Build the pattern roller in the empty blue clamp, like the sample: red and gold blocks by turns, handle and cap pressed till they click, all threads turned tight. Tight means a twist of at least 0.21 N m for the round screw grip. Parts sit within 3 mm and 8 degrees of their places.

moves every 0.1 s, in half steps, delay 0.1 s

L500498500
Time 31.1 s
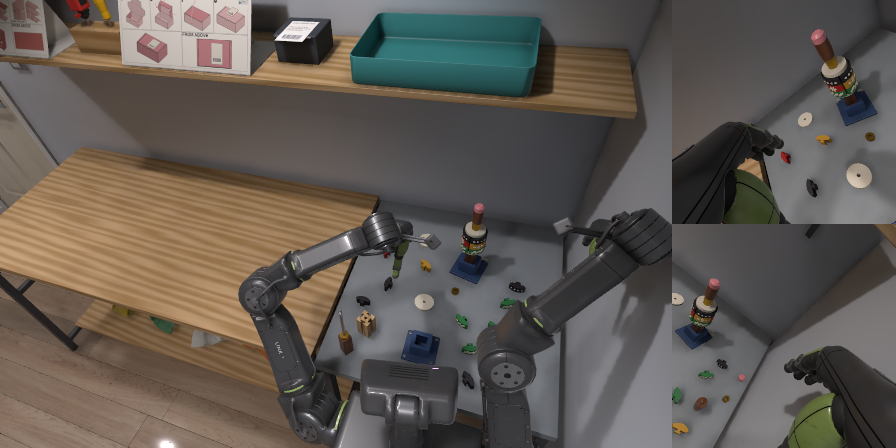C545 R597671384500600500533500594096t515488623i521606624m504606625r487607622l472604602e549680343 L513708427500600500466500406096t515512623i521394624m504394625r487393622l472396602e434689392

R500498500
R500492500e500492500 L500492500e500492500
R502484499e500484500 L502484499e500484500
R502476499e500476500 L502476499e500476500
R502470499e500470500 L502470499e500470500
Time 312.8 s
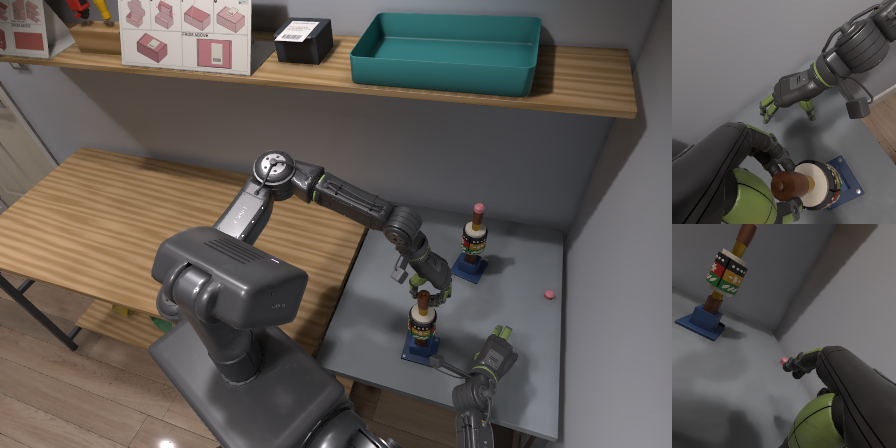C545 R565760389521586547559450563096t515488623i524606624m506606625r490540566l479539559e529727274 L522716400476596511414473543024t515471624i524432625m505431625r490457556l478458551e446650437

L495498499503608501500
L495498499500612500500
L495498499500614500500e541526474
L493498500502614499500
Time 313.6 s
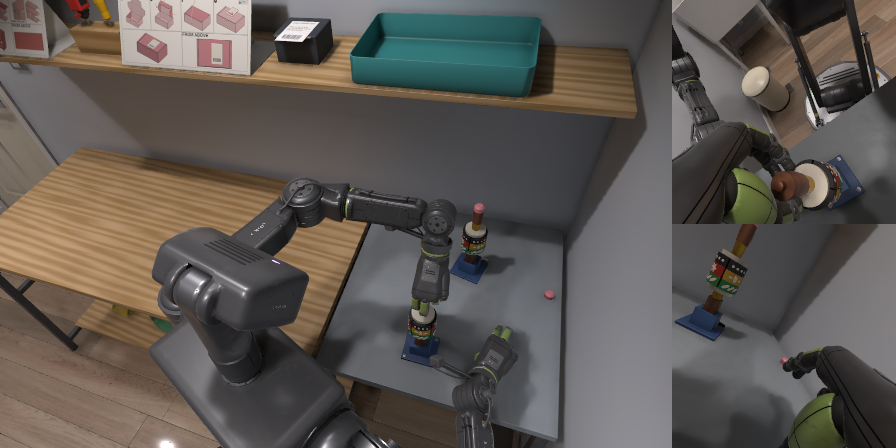C545 R565760388521586547559450563096t515488623i524606624m506606625r490540566l479539559e529727274 L523715399513597522551475583024t515471624i524432625m505431625r490457556l478458551e462660427

L497498502503614501500t501483494i498508498m501510496e532492468
Re501504502 L497498502502610499500t500485496i499507499m501509497
L498498504500596500500e512482484
L497498502500574500500t500483495m500510497
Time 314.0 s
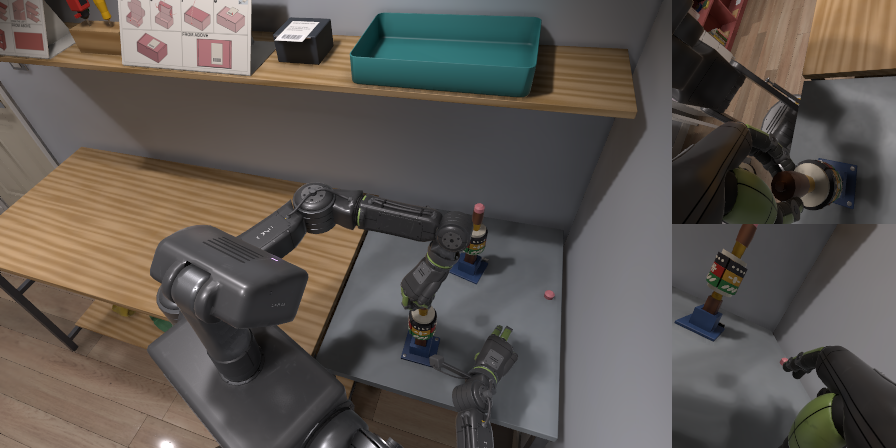C545 R565760388521586547560450563096t515488623i524606624m506606625r490540566l479539559e529728274 L523716399524597504595475519025t515471624i524432625m506432625r490457556l478458551e466658422

L498498501502540499500t501481494i498508498m500511496
Li498509498
hold
hold
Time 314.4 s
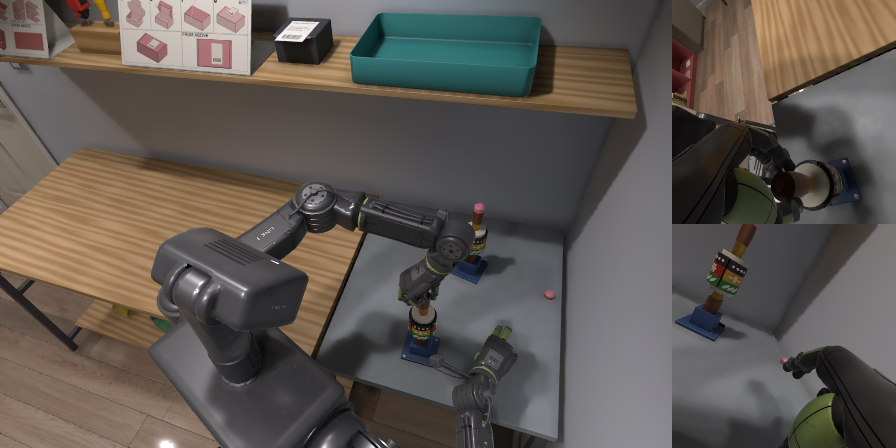C545 R565760389521586547559450563096t515488623i524606624m506606625r490540566l479539559e529728274 L523715399524597499597476495024t515471624i524432625m506431625r490457556l478458551e467657421

Lt501488497i499506499m500507498
L498498501499494498500t500497500i500501500m500502500
L497498499499468498500t500502500i500498500m500498500
L499498498499436498500t500503500i500497500m500496500
L499500498500410500500i500497500
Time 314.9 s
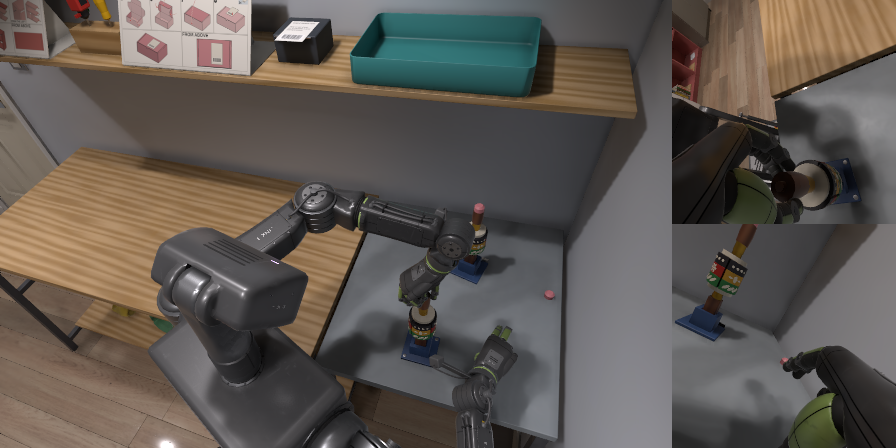C545 R565760389521586547559450563096t515488623i524606624m506606625r490540566l479539559e529728274 L523715399525597503596475511028t514473625i524430625m506430626r490457556l478458551e466658422

L498500497500396500500e482508517
L498498497500390500500t500501500m500501500
L497496499500388500500
L497498499500388500500t500503500i500501500r500501502l500501501e462502534
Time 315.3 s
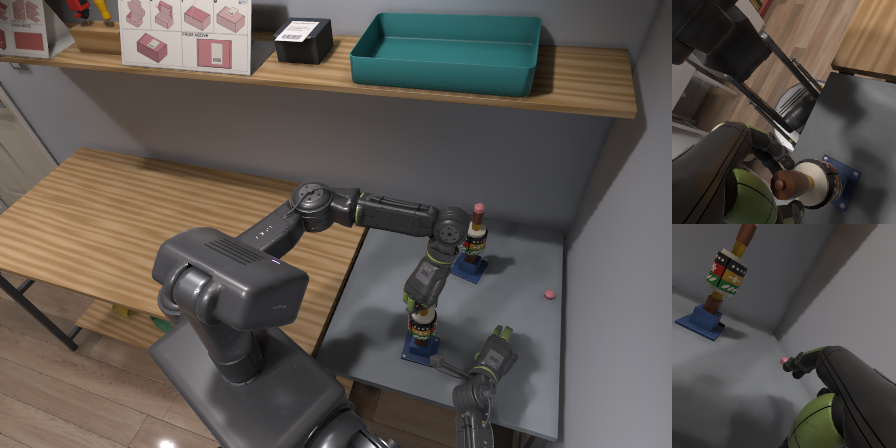C545 R565760389521586547559450563096t515488623i524606624m506606625r490540566l479539559e529728274 L523716400513597522553475581032t515475624i524427625m506428626r490457556l478458551e462660427

L497498499500390500500i500502500r500501504l500501503
L497496499500390500500e459490533
L500498500499388498500l501502503
L500498500499388498500r500500502l501502503e456474528
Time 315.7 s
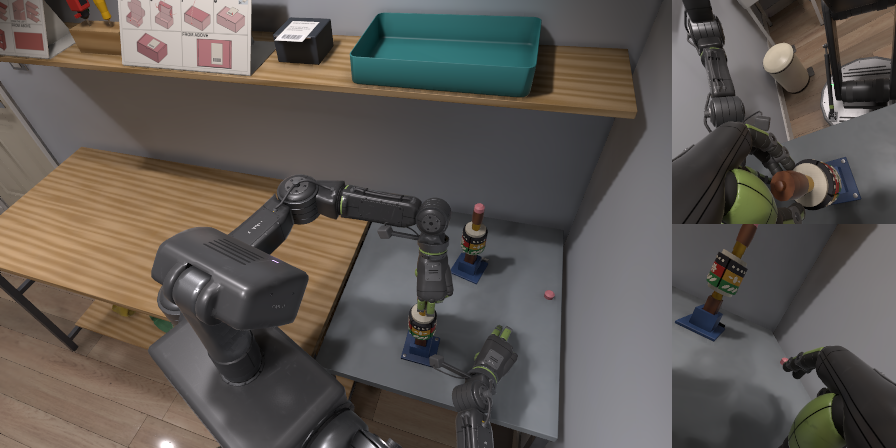C545 R565760389521586547559450563096t515488623i524606624m506606625r490540566l479539559e529727274 L522716400495596526486474596033t515477624i524429625m506428626r490458560l478459553e452658434

L498498501500390500500
L498496501500394500500r500500502
L498496501499396498500l500499501
L498498501499398498500r500501501e486452499
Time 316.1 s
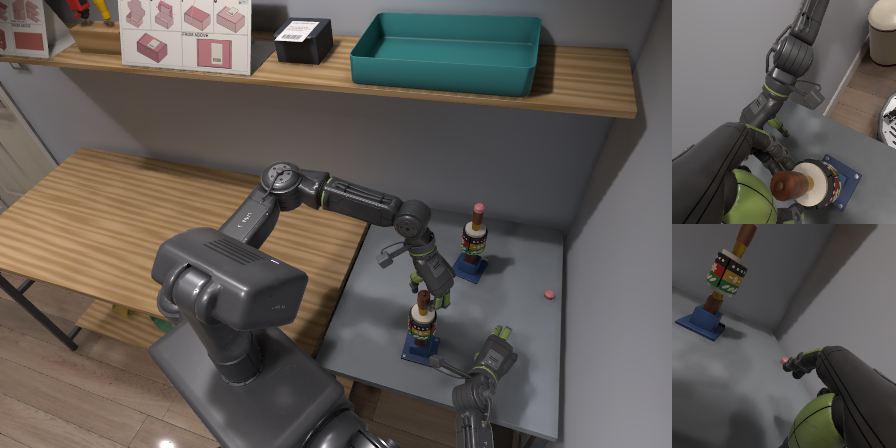C545 R565760389521585547559450563096t515488623i524606624m506606625r490540566l479539559e529728274 L522716400478596515422473556034t515477624i524429625m506428626r490458562l479461556e446650437

L498498501500398500500r500501501
L498498501500396500500
L497498502500394500500i499500500
L497498502498392501500e525466474
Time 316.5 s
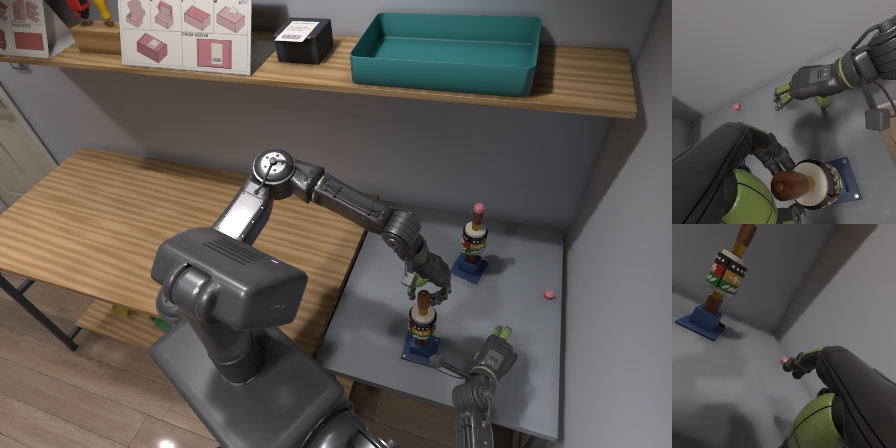C545 R565760389521586547559450563096t515488623i524606624m506606625r490540566l479539559e529728274 L522716400474596494407473476034t515477624i524429625m506428626r490459563l478460557e447641434

L496498500498390501500
L496498500500388500500
L496498500502388499500i500501500e541486463
L496498500500388500500
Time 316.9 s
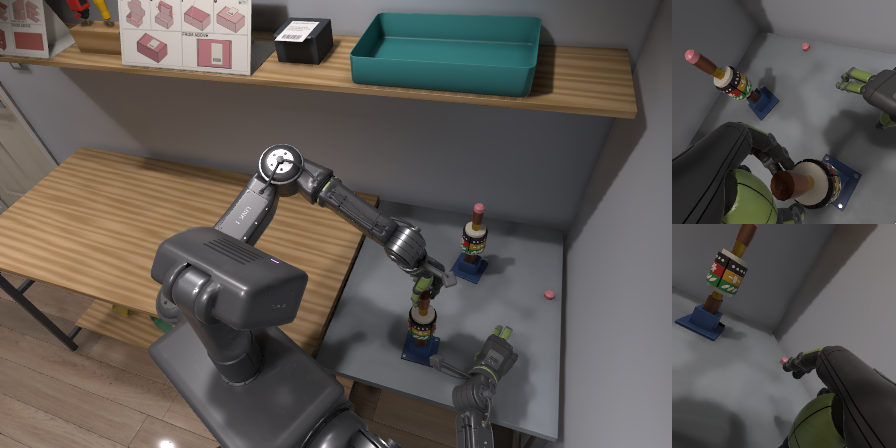C545 R565760389521586547559450563096t515488623i524606624m506606625r490540566l479539559e529727274 L522716399484596479446473420034t515477624i523428626m506428626r490459563l478460557e454636427

L496498500500388500500e541496463
L496498500500396500500
L496498500500410500500
L495498499500436500500
